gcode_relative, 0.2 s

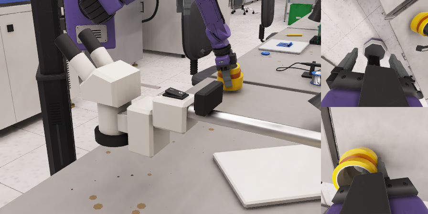R 564 -213 44, 27 -1 -96, -52 -84 -14, 19. L 462 85 287, 0 0 -100, 0 -100 0, 94. Camera -23 -1446 482, 22 90 -38, 97 -24 0

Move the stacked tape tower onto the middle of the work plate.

T1 G91 G1 X-0.9 Y0.3 Z1.3 A0.0 B0.0 C0.0 S0.0
T2 G91 G1 X-0.1 Y0.0 Z0.0
